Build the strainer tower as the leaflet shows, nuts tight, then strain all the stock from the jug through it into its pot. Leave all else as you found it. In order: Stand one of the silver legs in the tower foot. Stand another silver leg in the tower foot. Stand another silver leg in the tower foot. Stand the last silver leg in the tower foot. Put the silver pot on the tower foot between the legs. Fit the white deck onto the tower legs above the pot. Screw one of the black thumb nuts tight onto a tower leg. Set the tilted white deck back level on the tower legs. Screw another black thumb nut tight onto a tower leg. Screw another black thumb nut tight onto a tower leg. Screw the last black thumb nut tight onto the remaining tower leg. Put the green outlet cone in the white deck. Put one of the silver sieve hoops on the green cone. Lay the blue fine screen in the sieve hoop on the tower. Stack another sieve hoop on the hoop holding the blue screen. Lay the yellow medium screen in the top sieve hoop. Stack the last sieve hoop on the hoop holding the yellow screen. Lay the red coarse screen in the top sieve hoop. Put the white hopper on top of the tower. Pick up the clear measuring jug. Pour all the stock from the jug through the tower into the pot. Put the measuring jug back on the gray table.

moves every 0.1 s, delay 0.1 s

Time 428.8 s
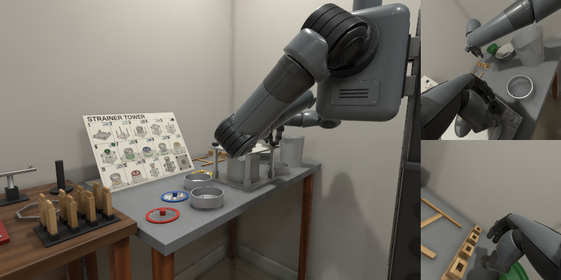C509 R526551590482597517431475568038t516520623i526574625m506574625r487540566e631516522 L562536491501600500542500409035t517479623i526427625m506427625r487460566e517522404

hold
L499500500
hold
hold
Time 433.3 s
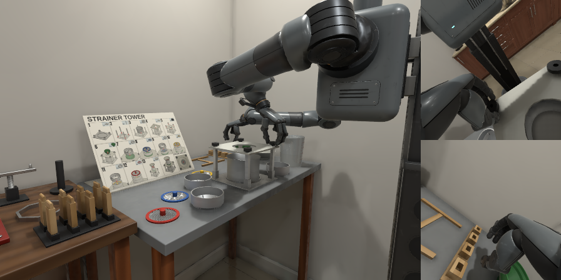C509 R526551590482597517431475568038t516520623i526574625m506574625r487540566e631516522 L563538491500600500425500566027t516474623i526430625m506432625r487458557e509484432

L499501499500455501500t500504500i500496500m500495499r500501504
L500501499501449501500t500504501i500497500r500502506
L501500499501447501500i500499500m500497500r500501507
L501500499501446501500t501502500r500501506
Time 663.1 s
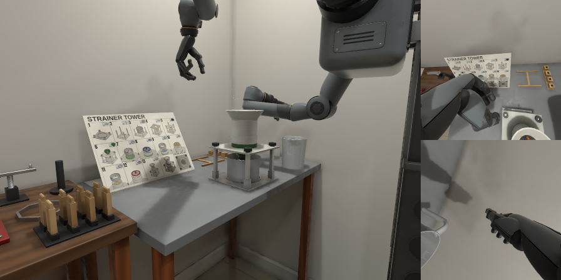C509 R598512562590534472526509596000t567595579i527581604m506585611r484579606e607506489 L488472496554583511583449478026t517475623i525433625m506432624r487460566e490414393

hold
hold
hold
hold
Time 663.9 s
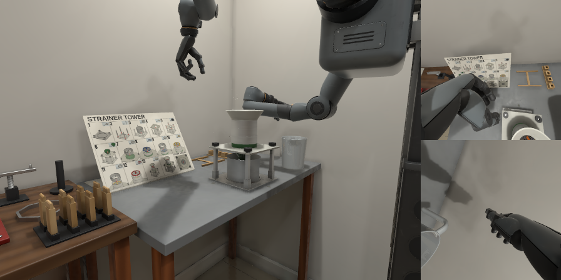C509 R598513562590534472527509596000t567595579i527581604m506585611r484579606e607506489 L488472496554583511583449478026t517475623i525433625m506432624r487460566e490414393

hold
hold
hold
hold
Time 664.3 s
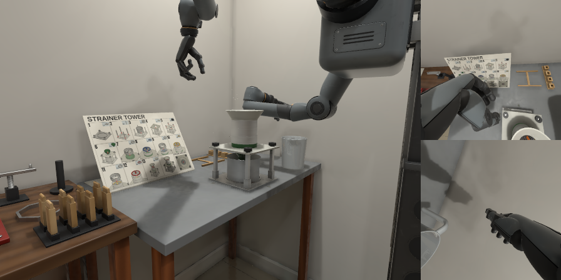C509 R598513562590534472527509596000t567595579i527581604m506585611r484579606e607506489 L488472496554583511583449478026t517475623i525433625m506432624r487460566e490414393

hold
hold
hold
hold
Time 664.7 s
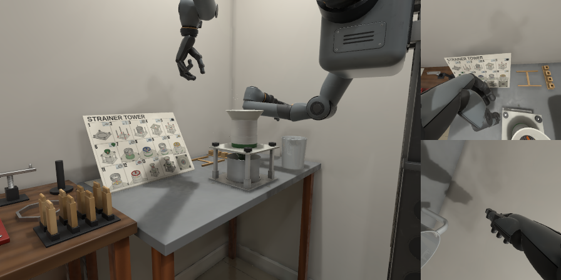C509 R598513562590534472527509596000t567595579i527581604m506585611r484579606e607506489 L488472496554583511583449478026t517475623i525433625m506432624r487460566e490414393

done
